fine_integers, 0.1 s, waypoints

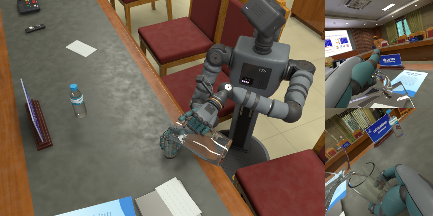R 519 -262 53, 92 -18 -34, -19 -98 0, 36, tips 15 16 124, 25 65 126, 9 67 126, -10 43 56, -22 42 51. L 563 -179 239, 55 -45 -70, -81 -8 -58, 0, tips 55 -100 78, 22 -39 59, 5 -42 53, -12 -43 55, -29 -45 61. Camera 1260 13 1101, -65 -26 -72, -36 93 -1
51861,-26153,5274,24813,-2383,17326,3557,1522,1554,12358,2525,6512,12556,931,6711,12593,-985,4269,5566,-2210,4175,5107,56263,-17906,23875,-19059,20587,-11582,0,5532,-9986,7791,2189,-3871,5906,476,-4153,5302,-1191,-4312,5507,-2868,-4517,6068

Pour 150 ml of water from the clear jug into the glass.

51850,-26124,5358,24793,-2374,17364,1986,1925,5693,11053,2090,4272,11802,573,4486,11639,-996,4187,5626,-2176,4174,5111,56160,-17777,24110,-19109,20631,-11276,0,6032,-9786,7891,2283,-4008,5883,495,-4443,5319,-1207,-4548,5252,-2891,-4586,6137
